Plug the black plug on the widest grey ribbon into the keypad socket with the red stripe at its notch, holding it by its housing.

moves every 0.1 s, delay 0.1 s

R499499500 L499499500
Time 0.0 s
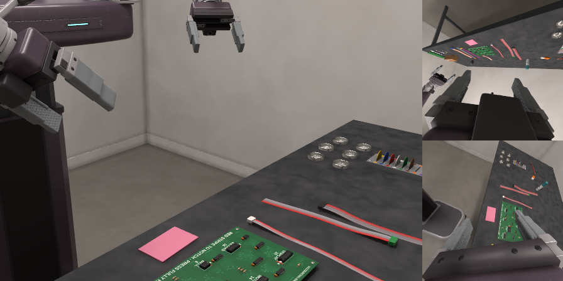C520 R459540398554568550584458466094e412437391 L506533507519558421597501524094e490431548

L498501500501501500500
L496507499503506500500
L494518499507513500500
L493530501513522500500
R499500500 L494541504518530499500
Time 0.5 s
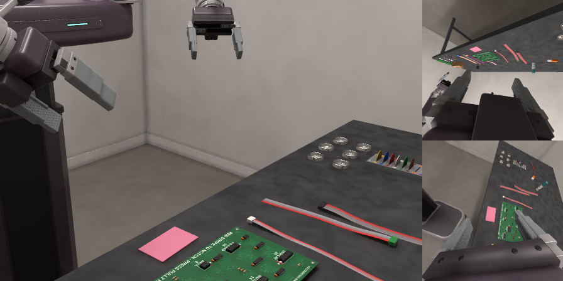C520 R459540398554568549584458466094e412437391 L504539506508564424599500510094e493433546

L501549509523537496500
L514555513527543491500
L531556513528548485500
L551554505527551478500
L570549488524553472500
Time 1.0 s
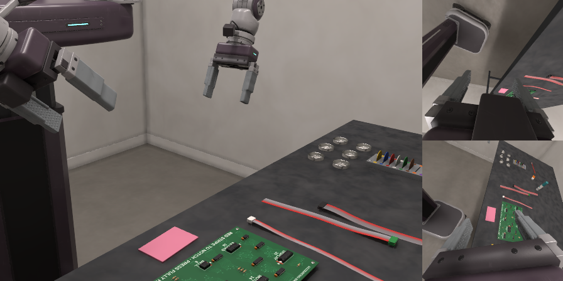C520 R459540398554568549584458466094e412437391 L513567512476592468577498436094e513445529

L581540463519553467500
L581529436512552464500
L571518413505550464500
L554509399499546467500
L534501394494541472500
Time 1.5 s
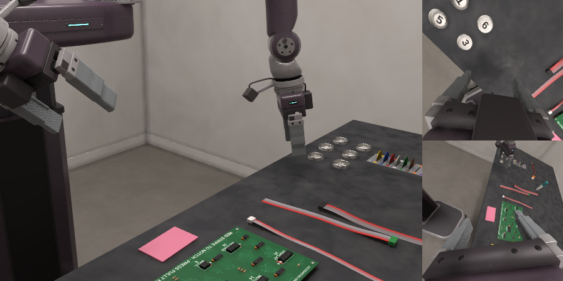C520 R459540398554568550584458466094e412437391 L554586484523597496489498401094e522461492

L514498403492535478500
L501495420492527483500
Re500501498 L495496445493519489500e473517486
L495497472496510494500
hold
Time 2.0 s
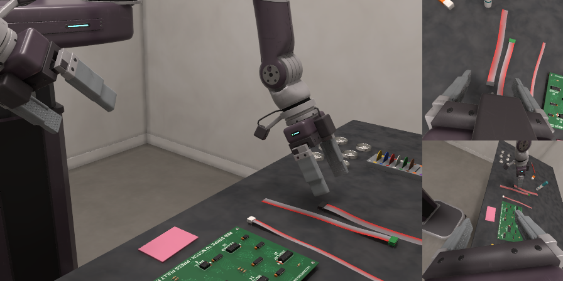C520 R459541397554568550584458466094e412437391 L560586442543585469441501419094e514472471

L498497499
L500499501499500500500
hold
L500501502500500500460
L499505506500500500460
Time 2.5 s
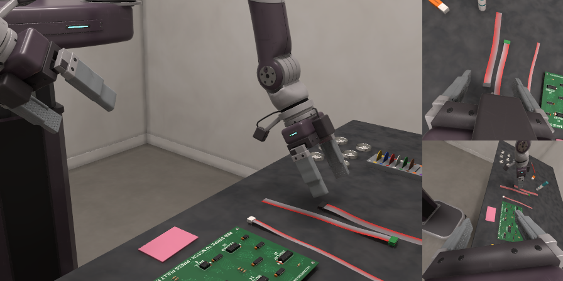C520 R459540398554568550584458466094e412437391 L560586441544584468440500420094e511473471

L499509508500500500460
L499515507500500499475
L500518505
L499517503
L499513501
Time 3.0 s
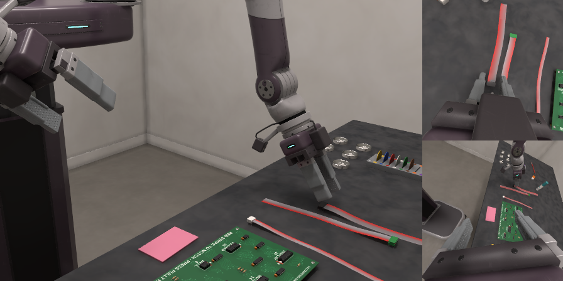C520 R459540398554568550584458466094e412437391 L560594444544584468440501420033e512479472

L498509501
L499506501
hold
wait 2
L498499500
hold
